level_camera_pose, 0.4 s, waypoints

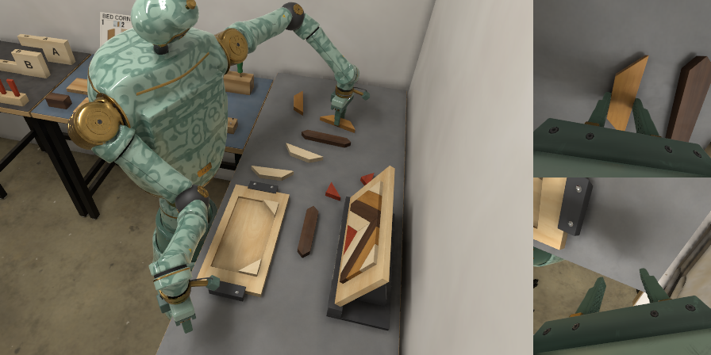R -202 968 455, -1 100 0, 42 1 -91, 60. L 298 1038 1322, 0 100 -1, -53 -1 -85, 38. Base. Camera 1063, 0 72 69, 100 0 0
R450742364499600500542501409060 L575759581500600499447499415038 B500500500

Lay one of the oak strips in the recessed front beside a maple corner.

L574752580500600499447499415032
